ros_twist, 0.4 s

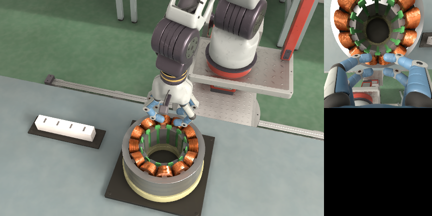R 677 -131 135, 3 0 -100, -1 -100 0, 23, tips 19 -19 131, 18 19 131, -18 19 131, -18 -19 130. Base. Camera 1202 -41 856, -60 -13 -79, -23 97 1

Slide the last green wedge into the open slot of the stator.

twist: {linear: {x: 0.085, y: -0.001, z: 0.178}, angular: {x: 0.00, y: 0.00, z: 0.00}}
gripper: {position: 0.049}
thumb: {thumb_x: 0.000, thumb_y: -0.034, thumb_z: 0.008}
index: {index_x: 0.000, index_y: 0.034, index_z: 0.006}
middle: {middle_x: 0.000, middle_y: 0.034, middle_z: 0.006}
ring: {ring_x: 0.000, ring_y: -0.035, ring_z: 0.006}
cmd_vel: {linear: {x: 0.000, y: 0.000}, angular: {z: 0.000}}
